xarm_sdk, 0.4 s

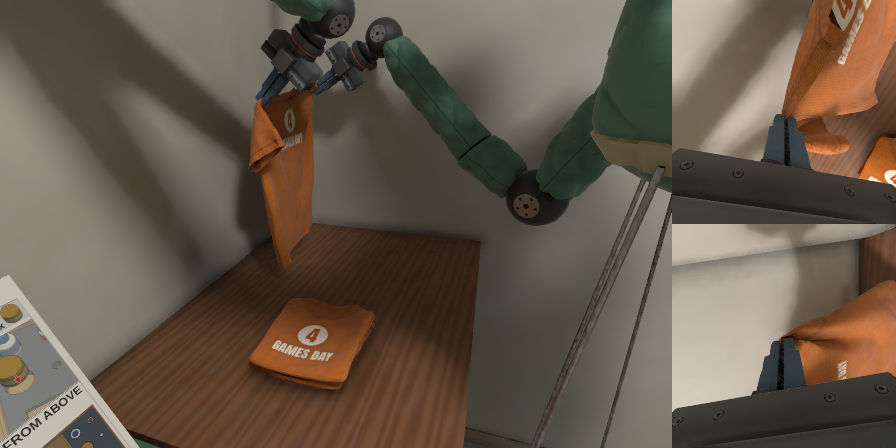R 895 -114 437, 74 41 -53, -46 -26 -85, 3. L 767 124 438, 63 35 -70, -61 -34 -72, 2. Base. Camera 26 563 501, 71 -59 -38, -65 -76 -4
right.set_servo_cartesian([895.1, -114.2, 436.8, -122.0, -0.2, -61.3])
right.set_gripper_position(27)
left.set_servo_cartesian([766.6, 124.0, 437.9, -134.0, 0.0, -60.7])
left.set_gripper_position(19)
base.move(0.0, 0.0, 0.0)

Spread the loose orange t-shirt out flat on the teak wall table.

right.set_servo_cartesian([891.7, -115.5, 399.6, -123.0, 0.0, -61.2])
right.set_gripper_position(12)
left.set_servo_cartesian([762.9, 120.8, 401.7, -134.2, 0.0, -61.2])
left.set_gripper_position(16)
